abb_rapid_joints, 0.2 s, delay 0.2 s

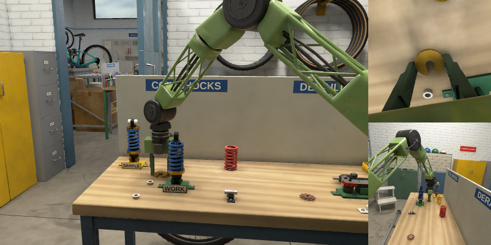R joints -10 46 93 0 41 57, 916 148 7, 0 0 -100, -73 -68 0, 50. Torso joints 559. Base. Camera 86 773 429, 73 -65 -21, -67 -75 0
MoveAbsJ [-9.7,46.2,92.6,0.3,41.2,56.7], vmax, fine, tool0;
g_MoveTo 50.1;
Set_torso [559.4];
Set_base [0.0,0.0,0.0];

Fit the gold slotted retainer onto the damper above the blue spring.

MoveAbsJ [-9.2,42.5,92.7,0.2,44.7,56.3], vmax, fine, tool0;
g_MoveTo 40.4;
Set_base [0.1,0.1,0.0];
